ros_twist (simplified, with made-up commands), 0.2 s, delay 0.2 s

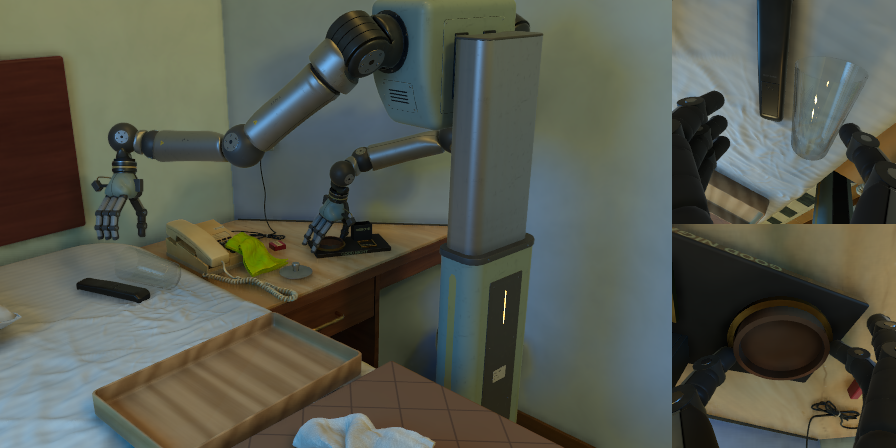R 532 -38 36, 26 2 -97, -1 100 2, 83, tips 0 -53 145, 23 78 145, 0 48 147, -23 78 145. L 532 607 214, -23 19 -95, 42 -86 -28, 102, tips 0 61 145, 23 -60 146, 0 -59 147, -23 -59 147. Base. Camera -1055 1197 809, 74 -59 -34, -62 -78 -1

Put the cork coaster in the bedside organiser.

right_twist: {linear: {x: -0.011, y: -0.011, z: 0.088}, angular: {x: -0.01, y: 0.00, z: 0.04}}
right_gripper: {position: 0.084}
right_thumb: {thumb_x: 0.000, thumb_y: 0.000, thumb_z: 0.000}
right_index: {index_x: 0.000, index_y: 0.000, index_z: 0.000}
right_middle: {middle_x: 0.000, middle_y: 0.000, middle_z: 0.000}
right_ring: {ring_x: 0.000, ring_y: 0.000, ring_z: 0.000}
left_twist: {linear: {x: 0.000, y: 0.000, z: 0.000}, angular: {x: 0.00, y: 0.00, z: 0.00}}
left_gripper: {position: 0.103}
left_thumb: {thumb_x: 0.000, thumb_y: 0.000, thumb_z: 0.000}
left_index: {index_x: 0.000, index_y: 0.000, index_z: 0.000}
left_middle: {middle_x: 0.000, middle_y: 0.000, middle_z: 0.000}
left_ring: {ring_x: 0.000, ring_y: 0.000, ring_z: 0.000}
cmd_vel: {linear: {x: 0.000, y: 0.000}, angular: {z: 0.00}}
